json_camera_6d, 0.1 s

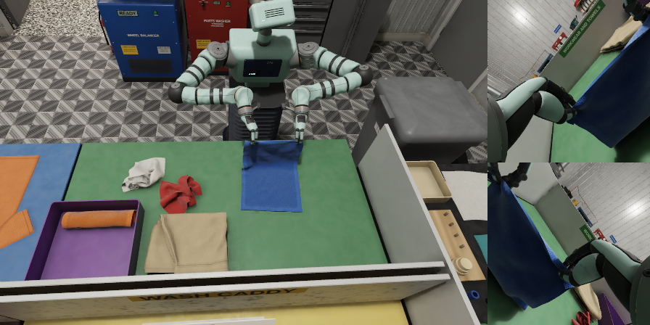R 36 -88 1267, -1 86 51, 33 48 -81, 3, tips 15 33 103, 17 48 105, 3 49 104. L 235 -93 1284, -2 86 51, 2 -51 86, 0, tips 10 -33 103, 18 -46 104, 3 -46 104. Base. Camera 1953, 5 -58 -81
{"right": {"position": [0.036, -0.088, 1.267], "rotation": [0.944, -0.155, 0.290, 0.329, 0.484, -0.811], "gripper": 0.003, "thumb": [0.015, 0.033, 0.103], "index": [0.017, 0.048, 0.105], "middle": [0.003, 0.049, 0.104]}, "left": {"position": [0.235, -0.093, 1.284], "rotation": [-1.000, -0.028, 0.004, 0.018, -0.514, 0.858], "gripper": 0.000, "thumb": [0.010, -0.033, 0.103], "index": [0.018, -0.046, 0.104], "middle": [0.003, -0.046, 0.104]}, "base": [0.000, 0.000, 0.000]}

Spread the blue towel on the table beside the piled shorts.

{"right": {"position": [0.034, -0.093, 1.296], "rotation": [0.944, -0.166, 0.285, 0.329, 0.531, -0.781], "gripper": 0.000, "thumb": [0.014, 0.039, 0.101], "index": [0.018, 0.044, 0.103], "middle": [0.003, 0.048, 0.104]}, "left": {"position": [0.233, -0.098, 1.312], "rotation": [-1.000, -0.024, -0.003, 0.011, -0.554, 0.832], "gripper": 0.000, "thumb": [0.013, -0.042, 0.100], "index": [0.017, -0.042, 0.103], "middle": [0.004, -0.044, 0.103]}, "base": [0.000, 0.000, 0.000]}
